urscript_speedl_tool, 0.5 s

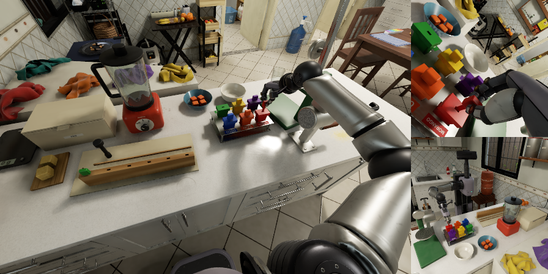R 240 413 518, -1 100 3, -29 -3 96, 7, tips 12 31 104, 20 51 105, 5 51 105, -8 36 47. Base. Head -16 50. Camera 563, 0 77 64, 100 0 0

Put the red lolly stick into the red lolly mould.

speedl(in_tool([0.001, -0.001, 0.036, 0.00, 0.00, 0.00]), a=5)
rq_move(255)
set_thumb([0.000, 0.000, 0.000])
set_index([0.000, 0.000, 0.000])
set_middle([0.000, 0.000, 0.000])
set_ring([0.000, 0.000, 0.000])
set_base([0.000, 0.000, 0.000])
set_head([0.00, 0.00])
